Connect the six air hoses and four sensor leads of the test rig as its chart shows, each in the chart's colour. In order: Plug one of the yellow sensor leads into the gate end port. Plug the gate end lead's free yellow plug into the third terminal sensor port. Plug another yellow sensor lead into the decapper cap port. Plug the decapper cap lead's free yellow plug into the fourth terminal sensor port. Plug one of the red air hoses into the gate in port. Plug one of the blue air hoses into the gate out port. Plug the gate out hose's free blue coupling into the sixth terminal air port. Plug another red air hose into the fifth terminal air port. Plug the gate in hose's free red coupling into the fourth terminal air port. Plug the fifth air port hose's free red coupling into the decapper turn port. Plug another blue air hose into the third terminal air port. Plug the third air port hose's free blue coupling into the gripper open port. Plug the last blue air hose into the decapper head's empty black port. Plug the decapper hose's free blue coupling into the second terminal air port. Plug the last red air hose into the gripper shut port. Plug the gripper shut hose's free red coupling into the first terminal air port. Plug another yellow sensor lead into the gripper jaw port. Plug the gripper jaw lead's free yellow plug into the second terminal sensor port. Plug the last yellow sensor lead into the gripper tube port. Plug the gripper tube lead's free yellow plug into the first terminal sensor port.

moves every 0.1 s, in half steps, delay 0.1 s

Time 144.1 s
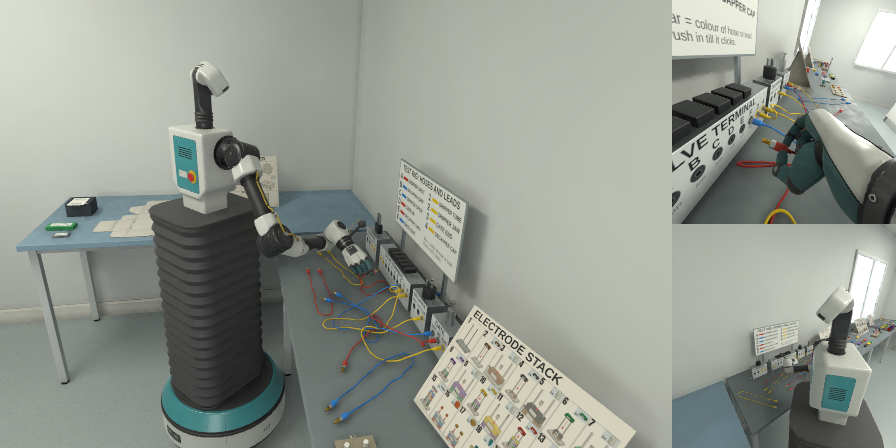C521 R539692610552583480513469406001t520535606i519557607m507545562r490543556l478542550e452647594

R544526488494520498500t501520488i504481487
R536518501496512498500
R526510505
R516506503498502500500t501516491i503484490
R508500502t500512494i502488493m500501499r500501499l500501499
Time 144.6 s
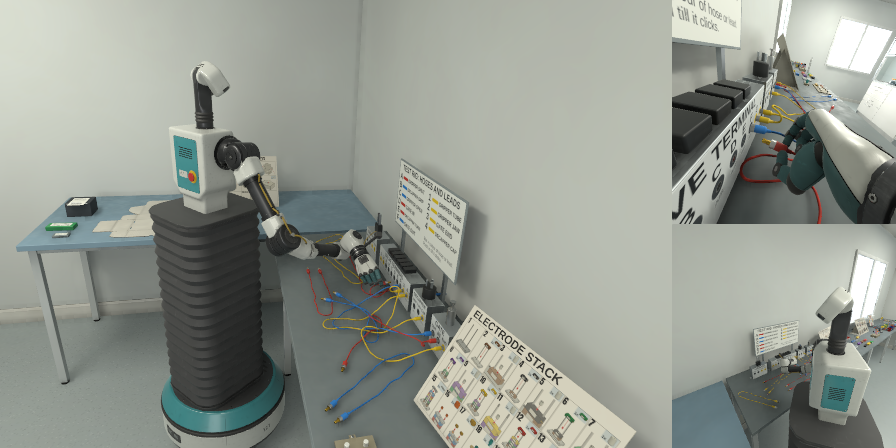C521 R549698607549582469500465406001t519535606i519557607m507545562r490543556l478542550e457652607

R502498502t500508496i501491495
Ri501491495l500501500
Rm500500501r500499500l501500501
hold
hold
